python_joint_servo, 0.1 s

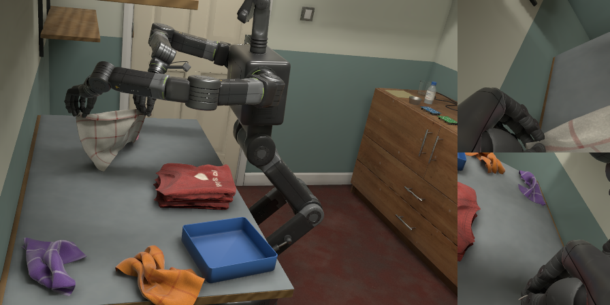R joints 102 16 -91 106 73 -54 40, 417 120 197, 5 8 -100, 52 85 10, 0, tips 15 43 126, 20 52 126, 4 51 126, -13 48 122, -28 49 109. L joints 102 38 -100 65 131 -50 -46, 637 166 197, 11 -18 -98, -50 84 -21, 0, tips 16 -42 122, 21 -57 124, 4 -57 124, -12 -54 121, -28 -56 109. Torso joints 276. Base. Camera 586 1742 784, -26 -88 -40, -96 23 13
right.servo_j([1.783, 0.287, -1.592, 1.853, 1.274, -0.934, 0.698])
right.gripper.move(0.000)
right.move_thumb(0.015, 0.043, 0.126)
right.move_index(0.020, 0.052, 0.126)
right.move_middle(0.004, 0.051, 0.126)
right.move_ring(-0.013, 0.048, 0.122)
right.move_little(-0.028, 0.049, 0.109)
left.servo_j([1.773, 0.665, -1.745, 1.127, 2.289, -0.864, -0.807])
left.gripper.move(0.000)
left.move_thumb(0.016, -0.042, 0.122)
left.move_index(0.021, -0.057, 0.124)
left.move_middle(0.004, -0.057, 0.124)
left.move_ring(-0.012, -0.054, 0.121)
left.move_little(-0.028, -0.056, 0.109)
torso.move(0.276)
base.move(0.000, 0.000, 0.000)

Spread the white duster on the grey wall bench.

right.servo_j([1.824, 0.360, -1.578, 1.883, 1.323, -0.930, 0.675])
right.gripper.move(0.001)
right.move_thumb(0.017, 0.066, 0.116)
right.move_index(0.020, 0.038, 0.120)
right.move_middle(0.005, 0.043, 0.123)
right.move_ring(-0.013, 0.047, 0.122)
left.servo_j([1.791, 0.609, -1.724, 1.096, 2.288, -0.849, -0.764])
left.move_thumb(0.017, -0.051, 0.118)
left.move_index(0.020, -0.049, 0.122)
left.move_middle(0.004, -0.054, 0.123)
torso.move(0.275)
